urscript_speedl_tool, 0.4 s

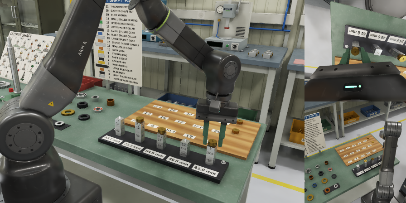R 188 387 676, 0 100 0, -97 0 24, 32. Base. Camera 468, 1 37 93, 100 -2 0

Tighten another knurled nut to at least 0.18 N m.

speedl(in_tool([0.000, -0.001, -0.001, 0.00, 0.01, -2.13]), a=5)
rq_move(180)
set_base([0.000, 0.000, 0.000])
